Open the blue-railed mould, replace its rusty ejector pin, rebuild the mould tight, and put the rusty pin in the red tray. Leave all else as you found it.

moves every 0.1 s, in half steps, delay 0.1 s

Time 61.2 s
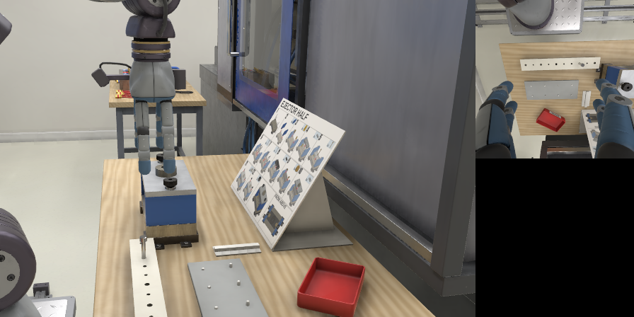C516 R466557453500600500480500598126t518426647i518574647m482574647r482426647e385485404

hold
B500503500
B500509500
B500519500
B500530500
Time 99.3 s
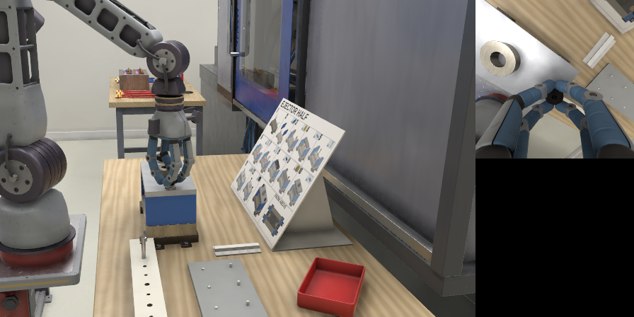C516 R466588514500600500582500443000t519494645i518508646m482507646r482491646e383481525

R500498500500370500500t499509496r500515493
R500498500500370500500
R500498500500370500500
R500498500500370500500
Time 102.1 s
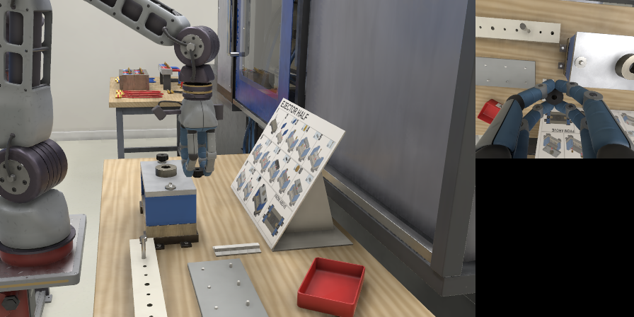C516 R483581504499600500479500598000t520494645i518507646m482507645r482491646e395481523

R567508460500614500500
R567516460500614500500
R562526462500612500500
R561534463498612499500
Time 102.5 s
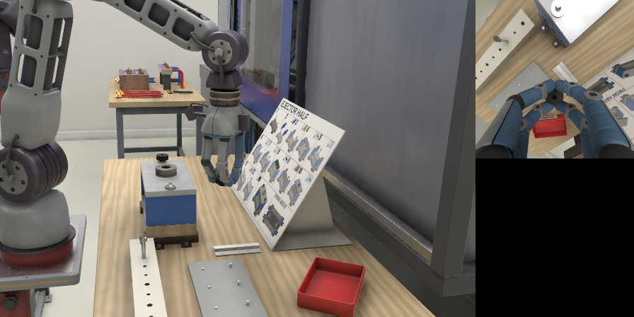C516 R496583496499600501555500583000t520494645i518507646m482507645r482491646e410484518

R560538465498612499500
R560540465498614499500
R557540465500614500500
R556542466500612500500
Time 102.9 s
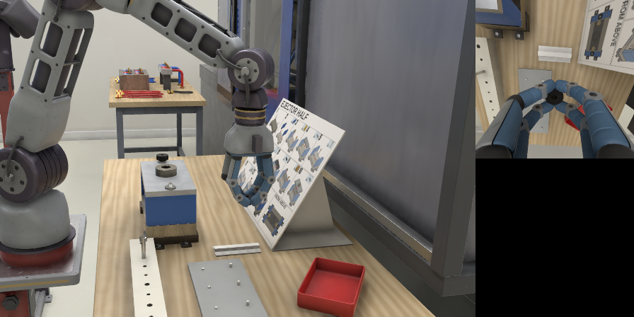C516 R508591489499600500598501520000t520494645i518507646m482507645r482491646e424488514

R552548468500612500500
R544556474498612499500
R529568482498614499500
R515574492500612500500
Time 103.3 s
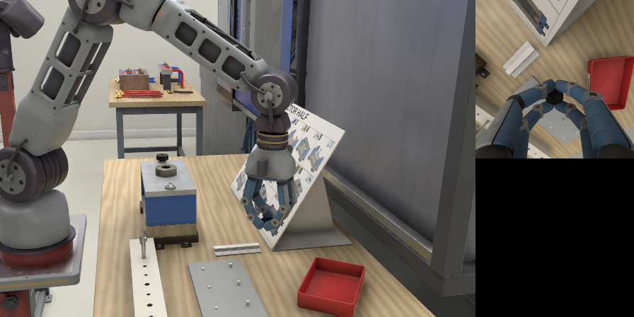C516 R518601483499600500584501446000t520494645i518507646m482507645r482491646e436495509

R505578497500600500500
R504576498500582500500
R501564498498550499500
R500548500
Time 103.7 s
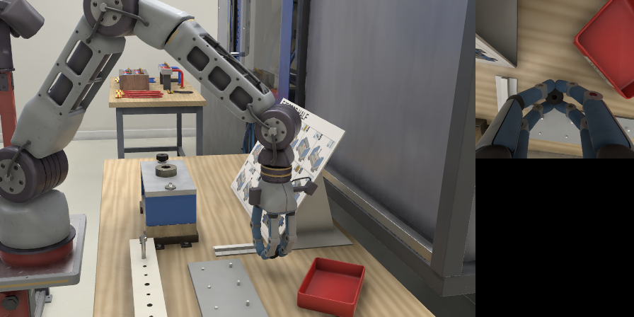C516 R519617483499600501534501406000t520494645i518507646m482507645r482491646e444500506

R499532502500504500500
R500524500
R500514500
hold
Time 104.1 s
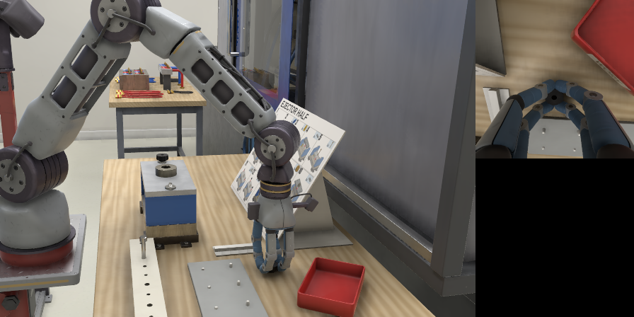C516 R519623483499600501530501405000t520494645i518507646m482507645r482491646e448502505

hold
R499506502500498500500t499507497i500488494m500489495r500512495
Rt499497499i500499498m500500499r500502498
Rt499486501i500512501m500512501r500490501
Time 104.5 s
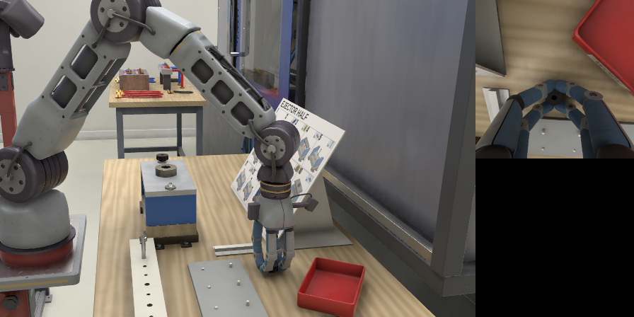C516 R519623483499600501530501405000t520494646i518507646m482507645r482491646e448503505

R498506499t499483501i500516501m500516501r500486501
Rt499484502i500517502m500517502r500485502
R500496500t499489501i500515501m500513501r500488501
R499464502500502500500t500493501i500511501m500509501r500491501
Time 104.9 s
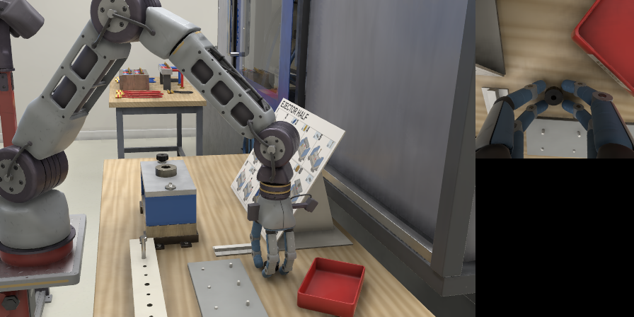C516 R519623483499600501531501405027t518477646i518521646m482521646r482479646e448503505

R497426503500504500500t500498500i500506500m500504500r500496500
R490396512500514500500t500502500i500498500m500499500r500501500
R482394524500524500500t500503500i500496500m500497500r500503500
R465400544500530500500t500503500i500496500r500503500
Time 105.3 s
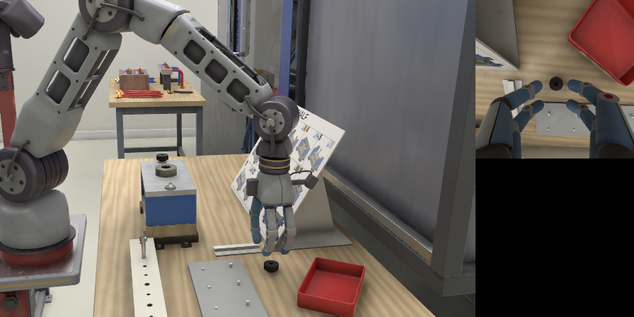C516 R518608484499600501524501403037t518474647i518527647m482526647r482474647e442498507

R452414559500532500500i500497500m500498500
R443428572502532501500
R439438577502532501500i500499500
R438442581500532503500
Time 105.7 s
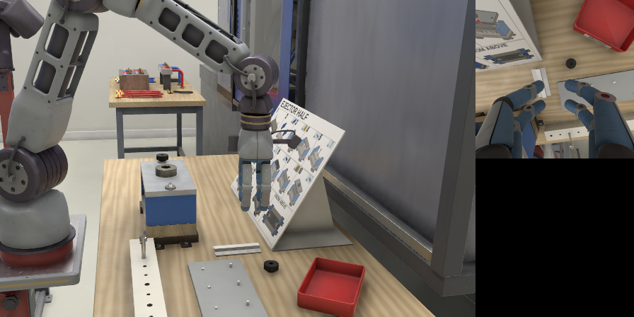C516 R508592496500600501502501400031t518477647i518524647m482524647r482476647e427489514

R436446582499532502500
R434460585502530501500
R431474589502530501500
R428488592502532501500
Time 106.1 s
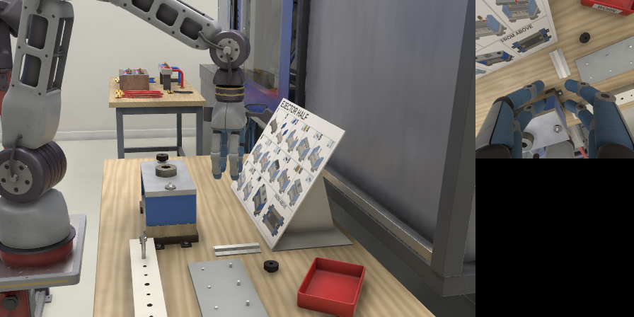C516 R495582513500600500481500402031t518477647i518523646m482524647r482476647e410484521

R427494593502532501500
R427496593502532501500
R428496592502532501500
R428496592500532500500
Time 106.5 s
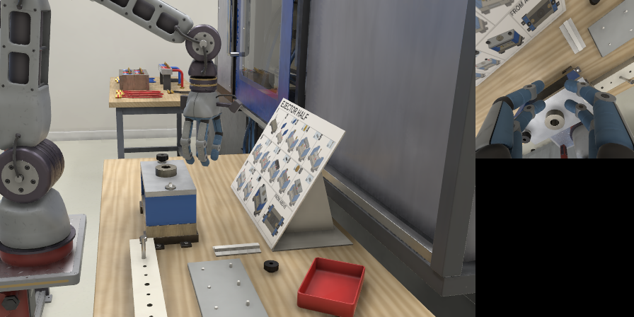C516 R481580532499600500459500409031t518477647i518523646m482524647r482476647e395481525

R427496593502532501500
R429498594502532501500
R430500593502532501500
R432508587502530501500
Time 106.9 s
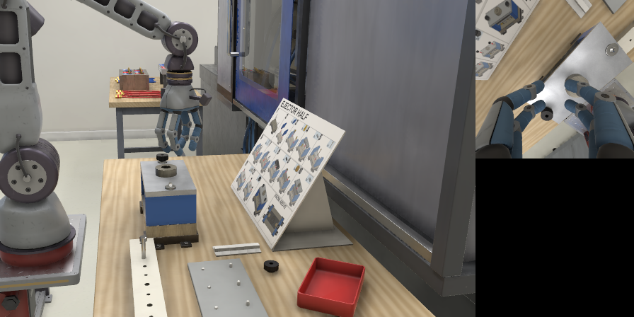C516 R466580550499600500440500420031t518477647i518523646m482524647r482476647e383481524

R442518576502528501500
R462530549502520501500
R485538524
R498538506
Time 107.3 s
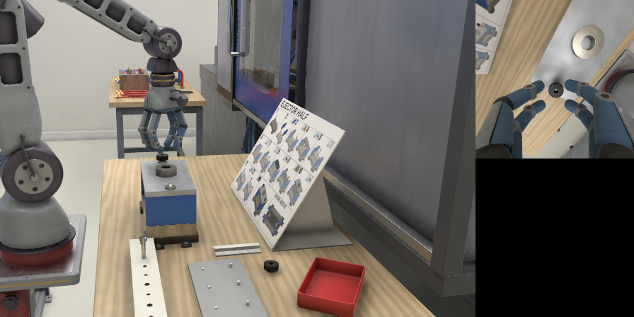C516 R456584563499600500428499431031t518477647i518523646m482524647r482476647e380481521

R500532500
R501518498
hold
hold
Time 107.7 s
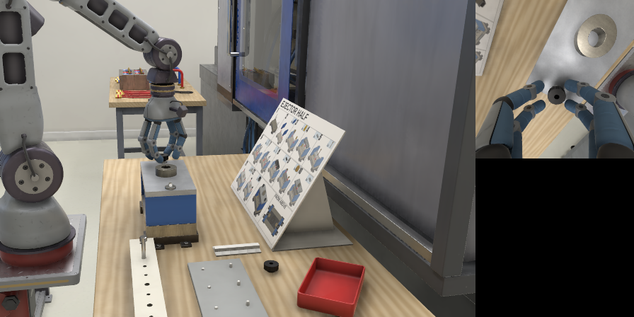C516 R456589563499600500428499431031t518477647i518523646m482524647r482476647e383481523

hold
R498500499500502500500t500504500i500497500m500497500r500504500
Rt500505500i500495500m500495500r500505500
Rt500505500r500505500
R498498499t500505500i500495500m500495500r500505500
R498498499500502500500t500505500i500495500m500495500r500505500
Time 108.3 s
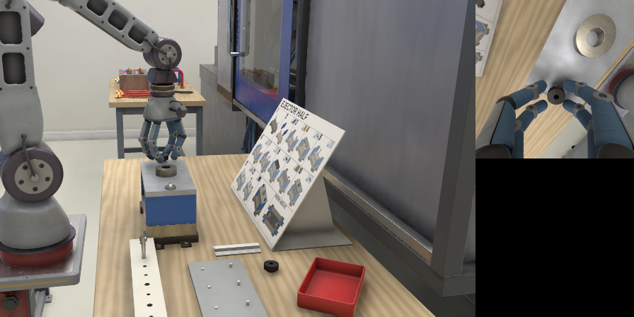C516 R455589563499600500427500432023t518481647i518520647m482520647r482480647e383481523

Rt500505500i500495500m500495500r500505500
R498500499t500505500i500495500m500495500r500505500
R498500499500494500500t500505500i500495500m500495500r500505500
R498500499501452498500t500505500i500495500m500495500r500505500
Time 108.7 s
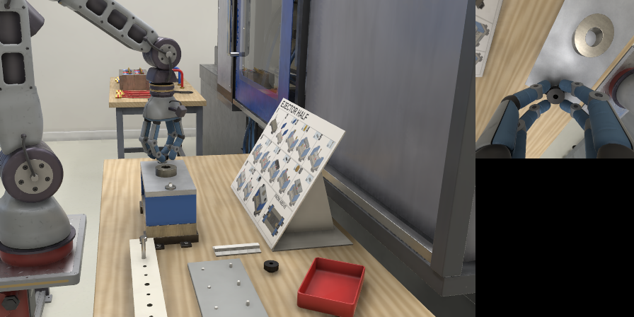C516 R455589563499600500426500432011t518487647i518514647m482515647r482486647e383481522

R500500500501404498500t500501500i500495500m500495500r500505500
R500500500500378500500t500502499i500497499m500497499r500504499
R500500500500372500500t500506497i500492496m500492496r500509496
R500500500501370498500t500510495i500486493m500487493r500515492
